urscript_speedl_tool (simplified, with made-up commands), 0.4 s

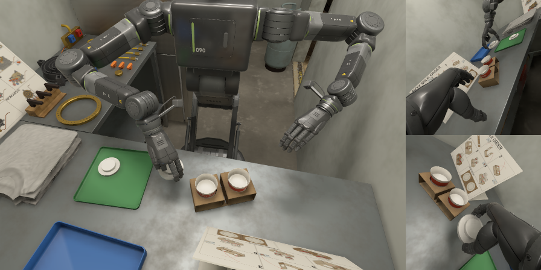R -107 635 405, 0 100 1, 52 0 -85, 75, tips 15 4 124, 25 93 125, 7 95 125, -10 42 57, -22 41 52. L 297 609 484, -32 91 -25, 73 41 55, 89, tips 15 5 124, 21 -99 125, 4 -99 125, -13 -99 122, -27 -96 106. Base. Camera 763, 0 76 65, 100 0 0

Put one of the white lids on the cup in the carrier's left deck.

right: speedl(in_tool([0.209, 0.159, 0.001, 0.01, 0.00, -0.05]), a=5)
right: rq_move(94)
right: set_thumb([0.000, 0.000, 0.000])
right: set_index([0.000, 0.000, 0.000])
right: set_middle([0.000, 0.000, 0.000])
right: set_ring([0.000, 0.000, 0.000])
right: set_little([0.000, 0.000, 0.000])
left: speedl(in_tool([-0.001, 0.001, 0.000, 0.00, 0.00, 0.00]), a=5)
left: rq_move(18)
left: set_thumb([0.000, 0.000, 0.000])
left: set_index([0.000, 0.000, 0.000])
left: set_middle([0.000, 0.000, 0.000])
left: set_ring([0.000, 0.000, 0.000])
left: set_little([0.000, 0.000, 0.000])
set_base([0.000, 0.000, 0.000])
